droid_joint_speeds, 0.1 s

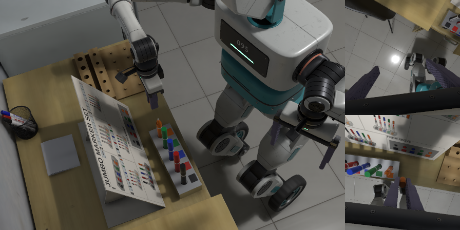R joints 99 37 -86 110 -80 97 -91, 405 -130 172, 0 0 -100, -25 -97 0, 17. L joints 160 78 -115 128 -51 115 -105, 249 330 306, 0 0 -100, 33 -94 0, 128. Torso joints 277. Base. Camera 820 625 1398, -30 -46 -84, -79 61 -6

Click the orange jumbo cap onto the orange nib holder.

[0.08, -0.50, 0.07, -0.48, 0.06, 0.09, 0.04, 1.00, 0.00, 0.00, 0.00, 0.00, 0.00, 0.00, 0.00, 0.00, 0.000, 0.000, 0.000, 0.00]
